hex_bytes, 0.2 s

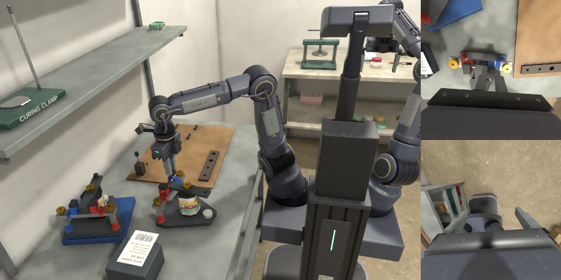R 633 487 1247, 0 100 0, 96 0 -27, 110. L -180 642 866, 0 100 0, 40 0 92, 17. Base. Camera 799, -4 53 85, 100 7 0

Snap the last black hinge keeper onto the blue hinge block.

800800800800800800000800804846800800800EDE800800800
